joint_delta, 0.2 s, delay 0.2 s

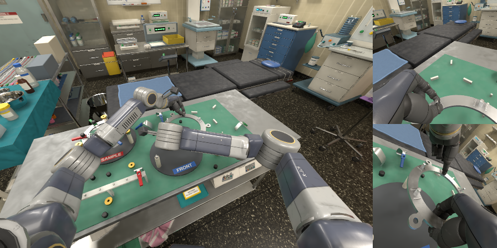R joints 0 76 -82 90 34 -102 92, 492 53 125, 6 -3 -100, 98 -20 7, 0, tips 15 43 122, 25 53 123, 6 49 121, -10 43 56, -22 42 51. L joints 25 66 -59 67 61 -57 34, 671 54 158, 1 -52 -86, -99 9 -6, 0, tips 16 -39 124, 16 -56 126, 7 -45 63, -10 -43 56, -22 -42 51. Torso joints 589. Base. Camera 117 7 605, 73 4 -68, 6 -100 0

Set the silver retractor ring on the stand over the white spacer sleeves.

R503501502501503501495500t500518492i497489495m500495497r500500500l500500500 L499501500501501499499500t503475488i506528486m500500500r500501501l501501501 B475584445
